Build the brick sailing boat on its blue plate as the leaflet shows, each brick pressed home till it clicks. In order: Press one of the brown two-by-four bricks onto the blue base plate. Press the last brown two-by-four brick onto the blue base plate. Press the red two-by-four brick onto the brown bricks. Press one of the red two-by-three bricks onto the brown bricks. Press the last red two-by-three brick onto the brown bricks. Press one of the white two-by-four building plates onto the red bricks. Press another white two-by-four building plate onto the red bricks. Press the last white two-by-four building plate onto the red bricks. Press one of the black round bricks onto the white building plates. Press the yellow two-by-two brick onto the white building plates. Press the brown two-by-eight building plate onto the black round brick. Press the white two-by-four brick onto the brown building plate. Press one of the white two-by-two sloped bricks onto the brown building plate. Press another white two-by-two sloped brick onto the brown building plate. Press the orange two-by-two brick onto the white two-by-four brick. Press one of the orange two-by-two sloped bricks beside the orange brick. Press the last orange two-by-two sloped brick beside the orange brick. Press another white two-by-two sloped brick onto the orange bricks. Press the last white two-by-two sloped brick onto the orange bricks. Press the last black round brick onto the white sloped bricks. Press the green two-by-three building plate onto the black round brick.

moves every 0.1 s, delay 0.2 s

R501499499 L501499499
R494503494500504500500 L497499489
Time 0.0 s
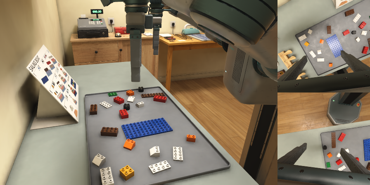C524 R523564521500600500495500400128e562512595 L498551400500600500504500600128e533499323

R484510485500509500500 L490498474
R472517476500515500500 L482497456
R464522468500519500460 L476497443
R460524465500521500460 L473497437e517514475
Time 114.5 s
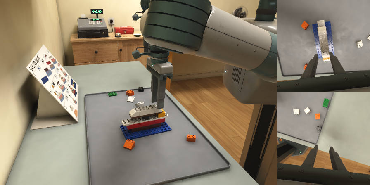C524 R513574533501600500457500590043e567511597 L518592425500600500468500595043e518506342

R469546463499491501500 L514457446
R469546464500492501500 L515460444
R469545464500492501500 L515462442
R471543465500492501500 L515464441e551504452
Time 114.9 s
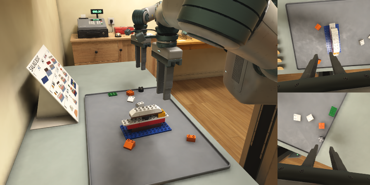C524 R502590520501600500447500585043e552514588 L522575409499600500468499595043e531501324

R475537471499493501500 L515466440e552508455
R481528478499494501500 L515467439e551512459
R489516487 L516469439e549517462
L515472441e546519467
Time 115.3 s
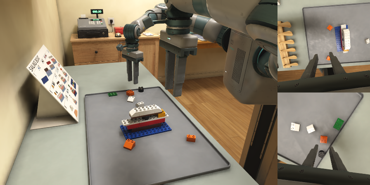C524 R492606508501600500439500579043e537521578 L526563388499600501468499595043e549502306

L514480449
L511487460
L506493476
hold
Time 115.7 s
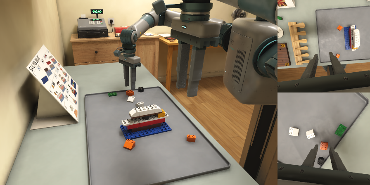C524 R489610505500600500437500578043e534523575 L531553368499600501468499595043e566508293

hold
L501499500
hold
hold
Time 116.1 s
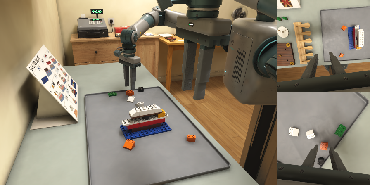C524 R489610505500600500437500578043e534523575 L532552362500600501468499595043e570511291

hold
L501499501
L501499502
hold
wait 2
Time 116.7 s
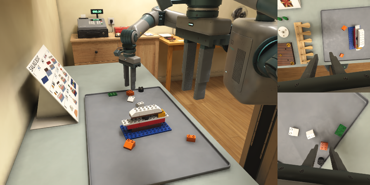C524 R489610505500600500437500578043e534523575 L532552362500600500468500595043e570511291

R501513501
R501525502500501500500
R501530502
R500524501
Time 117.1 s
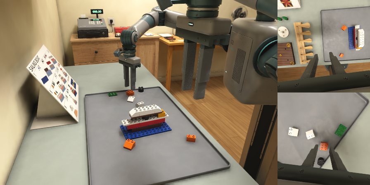C524 R489614505500600500437500578043e534525575 L532552362500600500468500595043e570511291

R500514500
hold
hold
R501499501500500501460
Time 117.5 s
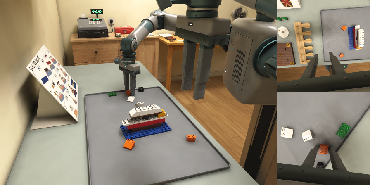C524 R489620505500600500438500578043e533528574 L532552362500600500468500595043e570511291

R501499501500500500460
R501499501500500500463
hold
R501497499
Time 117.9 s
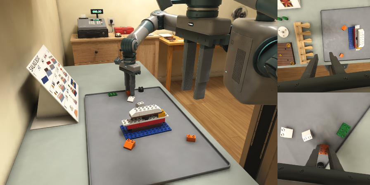C524 R489620506500600500438500578031e533529574 L532552362500600500468500595043e570511291

R503485494500501500500e498488495
R505470487
R508461472500503500500
R511460459500505500500
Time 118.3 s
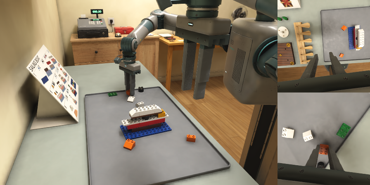C524 R489616504500600500438500579031e533525573 L532552362500600500468500595043e570511291

R513465447500507500500
R515469443500507500500
R516473440500507500500e478479454
R517477439500507500500e479480451
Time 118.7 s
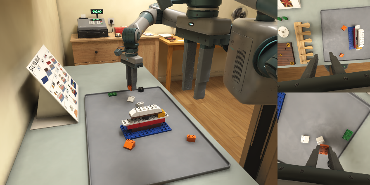C524 R492605490500600500443500582031e529519567 L532552362500600500468500595043e570511291

R516479438500507500500e480481448
R516481437499508500500e482484446
R516483437499508500500
R516485437499508500500
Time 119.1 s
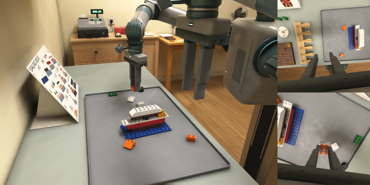C524 R497596466500600501451499587031e520510545 L532552362500600500468500595043e570511291

R517487437499507500500
R517490437499508500500
R517492437499508500500
R515496440500507500500
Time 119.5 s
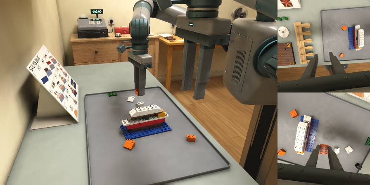C524 R502592446500600501459499591031e516507531 L532552362500600500468500595043e570511291

R512504452500505500500
R509510468499504500500e497504466
R505510484
hold
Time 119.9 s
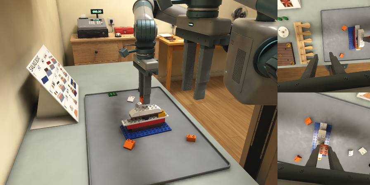C524 R506592426500600501466499594031e513506510 L532552362500600500468500595043e570511291

hold
hold
hold
hold
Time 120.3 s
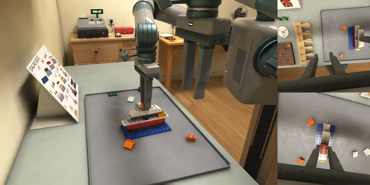C524 R506594424500600500467500595031e513506506 L532552362500600500468500595043e570510291

hold
R501499502
hold
R501499502
hold
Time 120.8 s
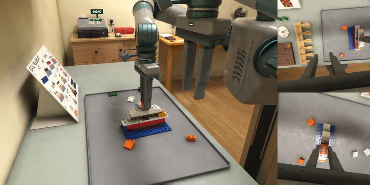C524 R507594424500600500467500595031e513506506 L532552362500600500468500595043e570511291

hold
R501503502
R500506503
R501506501
R501502499
R502501501
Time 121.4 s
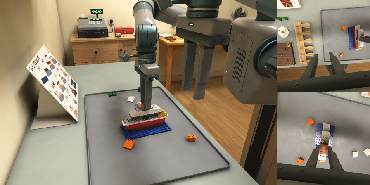C524 R506595424500600500467500595031e513507507 L532552362500600500468500595043e570511291

R502500503
R501500502
R499499500
R500500500
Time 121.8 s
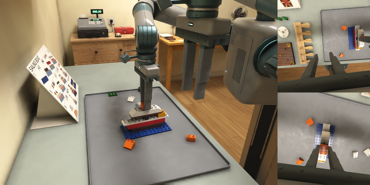C524 R506595424500600500467500595031e513507507 L532552362500600500468500595043e570511291

R501502501
R502505501
R502509501
hold
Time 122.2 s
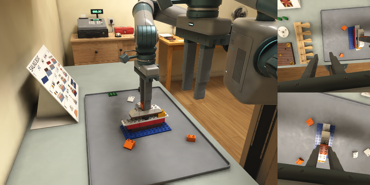C524 R506595424500600500467500595031e512507507 L532552362500600500468500595043e570511291

hold
hold
R502503501
R502500501500500500512
L501499501
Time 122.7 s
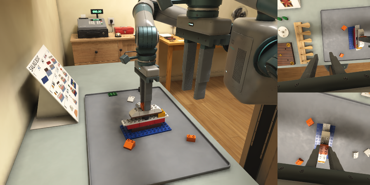C524 R506596424500600500467500595031e512508507 L532552362500600500468500595043e570511291

R501499501
hold
R501495501
R501482500
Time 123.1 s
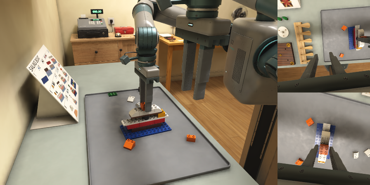C524 R506596424500600500467500595043e512508507 L532552362500600500468500595043e570511291

R499468497500498500500
R494462489500491500500
R491469480500484500500
R487484473500479500500
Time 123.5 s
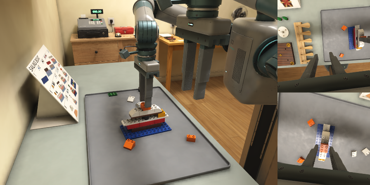C524 R506588423500600500465500594043e514504506 L532552362500600500468500595043e570511291

R485500470500478500500
R484513470500478500500
R484520470500478501500
R485526471500477501500
